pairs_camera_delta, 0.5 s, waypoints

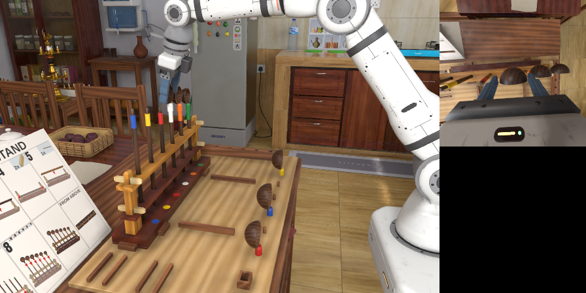R -139 -146 1014, -21 81 55, 26 -50 83, 66. Base. Camera 542, -1 -93 -36

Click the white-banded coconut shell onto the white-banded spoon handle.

position x=+3 y=-11 z=-7 rotation rx=-0.2 ry=+0.0 rz=-0.2 grip=-1 | base forward=+0 left=+0 turn_left=+0.0
